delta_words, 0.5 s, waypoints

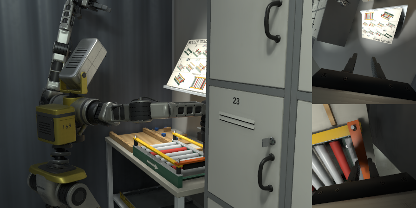R 212 450 1366, 0 100 0, 43 0 -90, 24. L -258 -207 1878, 93 28 -25, 22 13 97, 41. Camera 551, 0 16 99, 100 1 0

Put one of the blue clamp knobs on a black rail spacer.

R up 2 open 14 L right 0 tipaway 0
